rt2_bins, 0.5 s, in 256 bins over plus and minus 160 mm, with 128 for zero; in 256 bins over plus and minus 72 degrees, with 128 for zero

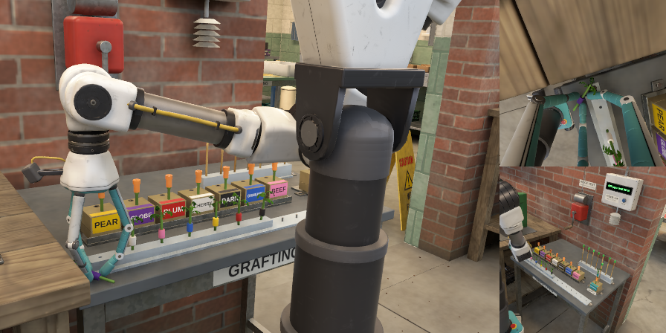R 287 263 17, 1 0 -100, 76 -65 0, 17, tips 0 -14 200, 13 9 199, -13 8 199. Camera -446 414 401, 83 -49 -27, -50 -86 5

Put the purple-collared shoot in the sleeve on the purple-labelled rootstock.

0 128 128 128 128 128 128 232 128 128 128 125 126 128 126 129 128
